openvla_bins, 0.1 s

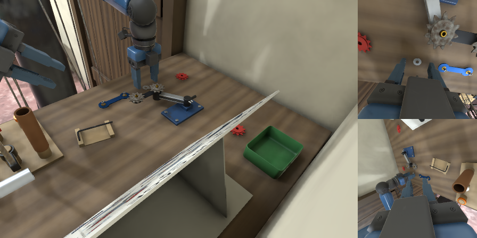R -242 -87 427, 51 21 83, -52 85 10, 28. L -111 -129 756, -6 73 68, -73 43 -53, 60. Base. Camera 1276, 6 -73 -68

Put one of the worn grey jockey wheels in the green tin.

128 128 128 128 128 128 75 132 119 112 128 128 128 162 128 128 128
